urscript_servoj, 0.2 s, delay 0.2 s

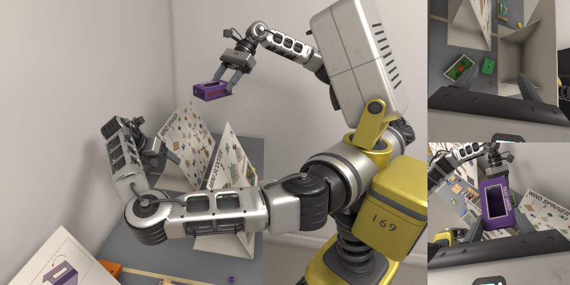R joints 117 16 -86 64 -45 74 144, 484 67 454, 0 71 -71, 100 0 0, 61. L joints 78 58 -65 75 -61 90 -36, 499 281 232, 0 -65 -76, -82 -44 37, 84. Torso joints 458. Base. Camera -128 605 710, 66 -56 -50, -63 -77 3
servoj([2.0349, 0.2711, -1.4928, 1.1238, -0.7813, 1.2924, 2.5206]) # right
rq_move(113) # right
servoj([1.3570, 1.0183, -1.1364, 1.3073, -1.0648, 1.5723, -0.6314]) # left
rq_move(61) # left
set_torso([0.458])
set_base([0.000, 0.000, 0.0000])

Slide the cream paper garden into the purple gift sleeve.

rq_move(124) # right
servoj([1.3561, 0.9313, -1.2242, 1.2505, -1.3512, 1.5725, -0.9689]) # left
set_base([0.000, 0.000, 0.0002])
